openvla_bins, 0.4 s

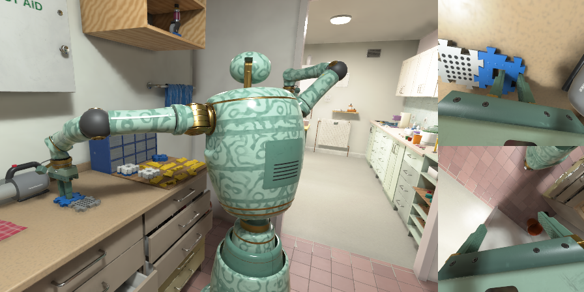R 404 -199 1383, -4 97 24, -86 9 -50, 110. L -604 193 908, -3 97 23, -91 -13 40, 27. Base. Camera 445, 4 -97 -24

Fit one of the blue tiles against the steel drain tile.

128 128 128 128 128 128 255 128 128 128 128 128 128 87 128 128 128
